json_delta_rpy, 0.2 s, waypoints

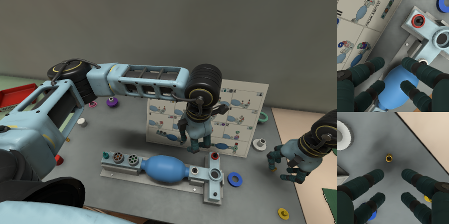R 444 -213 76, -1 0 -100, -49 -87 1, 22, tips 19 -19 131, 19 19 132, -19 19 131, -19 -19 131. L 379 69 147, 1 0 -100, -68 -74 0, 21, tips 19 19 131, 19 -19 131, -19 -19 131, -19 19 131. Base. Camera 124 31 584, 58 27 -77, 42 -91 0

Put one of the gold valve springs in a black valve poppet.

{"right": {"position": {"x": 9.7, "y": 4.9, "z": -20.6}, "rotation": {"roll": 0.3, "pitch": -0.6, "yaw": -8.5}, "index": {"index_x": 0.0, "index_y": 0.1, "index_z": 0.0}, "middle": {"middle_x": 0.0, "middle_y": 0.3, "middle_z": -0.1}, "ring": {"ring_x": 0.0, "ring_y": -0.1, "ring_z": 0.0}}, "left": {"position": {"x": -8.4, "y": 62.8, "z": 4.4}, "rotation": {"roll": 0.4, "pitch": 0.4, "yaw": 0.0}, "thumb": {"thumb_x": 0.0, "thumb_y": -0.1, "thumb_z": 0.5}, "index": {"index_x": 0.0, "index_y": -0.5, "index_z": -0.1}, "middle": {"middle_x": 0.0, "middle_y": -0.5, "middle_z": 0.0}, "ring": {"ring_x": 0.0, "ring_y": 0.5, "ring_z": -0.1}}}
